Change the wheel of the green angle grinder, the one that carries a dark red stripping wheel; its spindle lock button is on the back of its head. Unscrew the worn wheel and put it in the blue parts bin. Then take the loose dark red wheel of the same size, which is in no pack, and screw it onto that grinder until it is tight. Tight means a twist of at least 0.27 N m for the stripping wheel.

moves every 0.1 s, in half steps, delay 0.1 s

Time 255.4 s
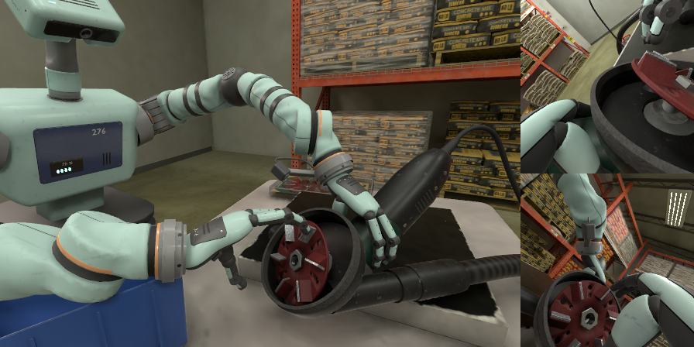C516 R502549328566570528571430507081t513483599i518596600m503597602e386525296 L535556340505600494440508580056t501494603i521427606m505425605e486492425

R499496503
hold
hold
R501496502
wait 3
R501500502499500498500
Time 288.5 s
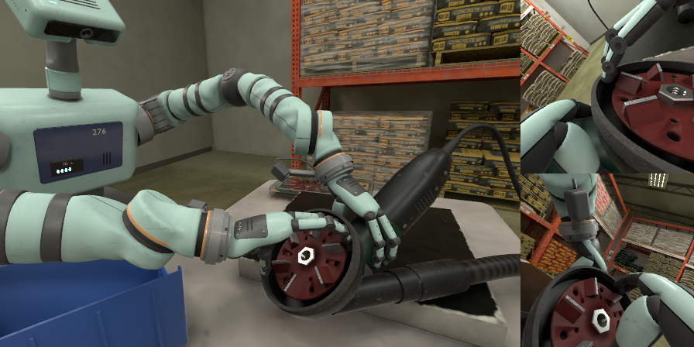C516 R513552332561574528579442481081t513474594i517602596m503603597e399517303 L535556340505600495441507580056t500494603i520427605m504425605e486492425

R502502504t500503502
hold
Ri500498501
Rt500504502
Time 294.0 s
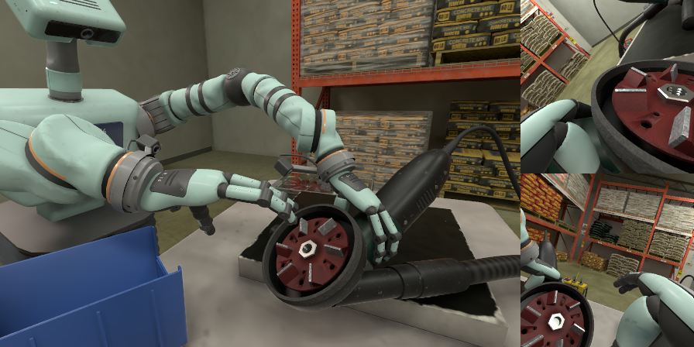C516 R495535322559575529576459449081t512475595i518603595m504604597e382499294 L536555341501599489440509580056t500494603i520427605m504425605e487492428

L502472508
L501474506494494501500
Lt515453486i497529494
hold
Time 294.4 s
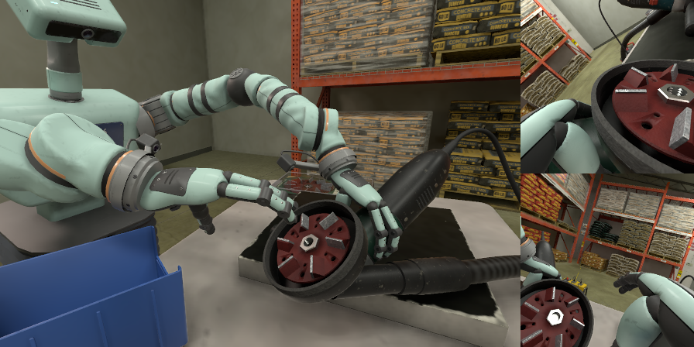C516 R495535322560575529576459449081t512475595i518603595m504604597e382499294 L536554342500599486440511579056t500494603i520427605m504425605e488492430

hold
L498474505
L499470507
L504470513
L505470520
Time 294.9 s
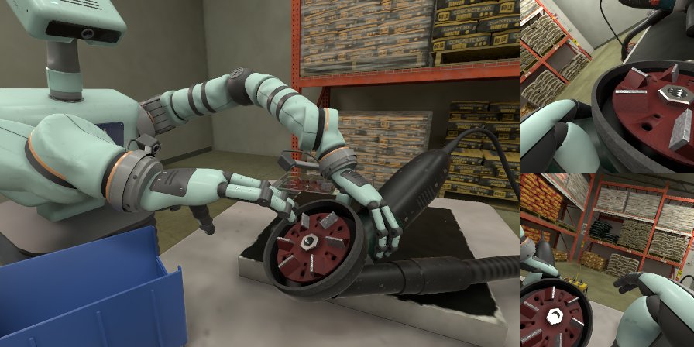C516 R495535322559575529576459449081t512475595i518603595m504604597e382499294 L536554342499599486439511579056t499494603i521427606m504425606e489491431

L509472527
L512472534
L516476541
L517478543e507502519
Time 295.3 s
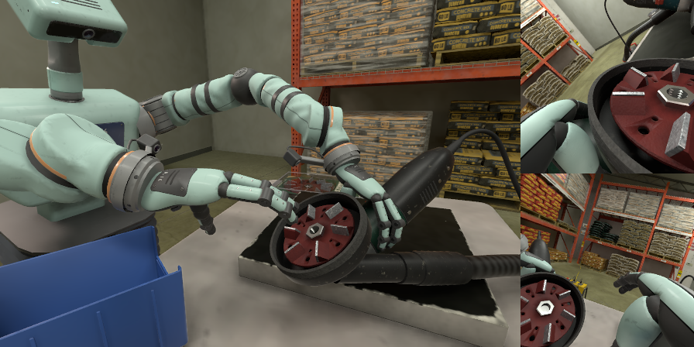C516 R495535322559575529576459449081t512475595i518603595m504604597e382499294 L539553347499599484439512579055t498494602i521428605m504424606e490491435

L517478543e506502517
L516476541e506504517
L511478535e504504513
L507478528e503504505
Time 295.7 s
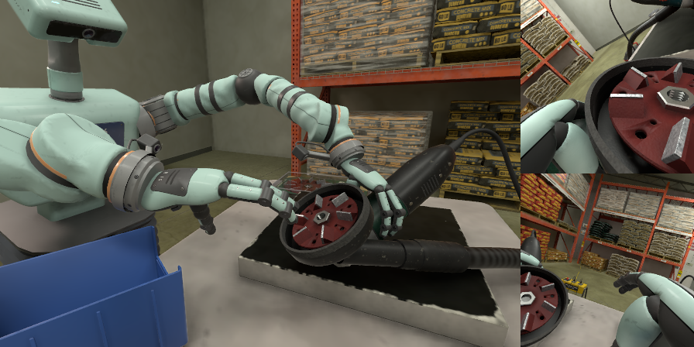C516 R495535322559575529576459449081t512475595i518603595m504604597e382499294 L544553355499599484440512579055t496493602i521428605m505424606e492491442

R495496503499500498500 L502478517e501504497
R495494503 Le499502489
hold
Lt518454487m499518496
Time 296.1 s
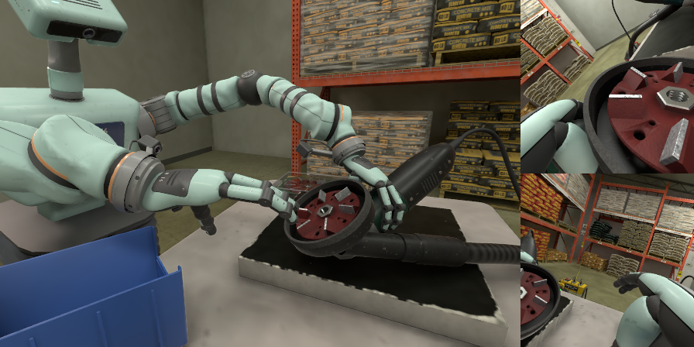C516 R495535322560575528576459450081t512475595i518603595m504604597e382499294 L546552358499599483440513579055t496493602i521428605m505424606e493492445

L496480504502496499500
L499482512502500499500
L504482521503504496500
L509482531504512496500
